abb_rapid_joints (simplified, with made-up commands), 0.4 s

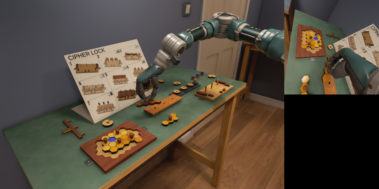R joints 112 60 -114 107 74 -54 47, 578 -216 104, -2 2 -100, 99 12 -2, 8, tips 15 33 124, 24 55 126, 6 57 125, -9 40 64, -21 39 58. Torso joints 639. Base. Camera 583 483 461, 2 -90 -44, -100 -1 -3
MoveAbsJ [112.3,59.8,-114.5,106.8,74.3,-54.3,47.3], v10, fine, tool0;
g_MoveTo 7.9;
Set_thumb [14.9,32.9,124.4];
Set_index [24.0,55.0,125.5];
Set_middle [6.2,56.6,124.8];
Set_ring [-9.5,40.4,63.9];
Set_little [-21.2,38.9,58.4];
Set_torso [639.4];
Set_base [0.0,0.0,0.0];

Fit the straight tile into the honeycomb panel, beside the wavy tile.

MoveAbsJ [108.1,44.1,-111.8,95.6,83.1,-48.1,35.5], v300, fine, tool0;
g_MoveTo 0.0;
Set_thumb [15.6,35.8,123.8];
Set_index [23.5,52.9,124.8];
Set_middle [6.2,56.2,124.6];
Set_ring [-9.5,40.4,63.7];
Set_little [-21.2,39.0,58.7];
Set_torso [640.7];
Set_base [0.2,0.0,0.0];
